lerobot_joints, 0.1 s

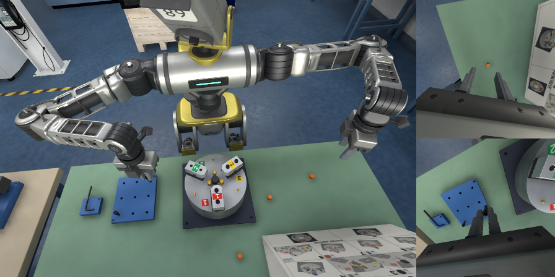R joints 79 67 -74 139 -89 97 -99, 295 -226 152, 0 0 -100, 18 98 0, 12. L joints 107 98 -97 126 -86 100 -82, 289 400 181, 0 0 -100, 93 -36 0, 42. Torso joints 395. Base. Camera 610 -21 757, -59 0 -81, 9 99 -6
{"right_j1.pos": 78.6, "right_j2.pos": 67.2, "right_j3.pos": -74.4, "right_j4.pos": 138.5, "right_j5.pos": -89.2, "right_j6.pos": 96.8, "right_j7.pos": -98.8, "right_grip.pos": 11, "left_j1.pos": 107.2, "left_j2.pos": 97.6, "left_j3.pos": -96.8, "left_j4.pos": 126.2, "left_j5.pos": -85.8, "left_j6.pos": 99.8, "left_j7.pos": -82.2, "left_grip.pos": 38, "t1.pos": 394.6, "forward.pos": 0.0, "left.pos": 0.0, "turn_left.pos": 0.0}

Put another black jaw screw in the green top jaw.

{"right_j1.pos": 81.9, "right_j2.pos": 58.3, "right_j3.pos": -75.0, "right_j4.pos": 138.5, "right_j5.pos": -86.9, "right_j6.pos": 98.7, "right_j7.pos": -108.1, "right_grip.pos": 0, "left_j1.pos": 107.0, "left_j2.pos": 97.7, "left_j3.pos": -97.1, "left_j4.pos": 126.2, "left_j5.pos": -86.1, "left_j6.pos": 99.4, "left_j7.pos": -82.3, "left_grip.pos": 38, "t1.pos": 396.7, "forward.pos": -0.2, "left.pos": 0.0, "turn_left.pos": 0.0}
